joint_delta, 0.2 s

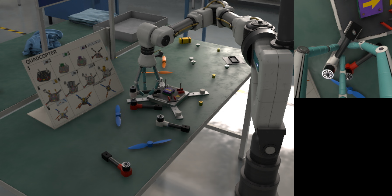R joints 92 75 -96 128 80 -85 -56, 483 -368 47, 5 -6 -100, -32 94 -8, 24, tips 0 -16 199, 17 8 199, -17 9 199. Torso joints 295. Base. Camera 287 1059 817, 12 -87 -49, -99 -13 0

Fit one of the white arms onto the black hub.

R490500495499488511501485t500506499i498495499m502496499 B500500500
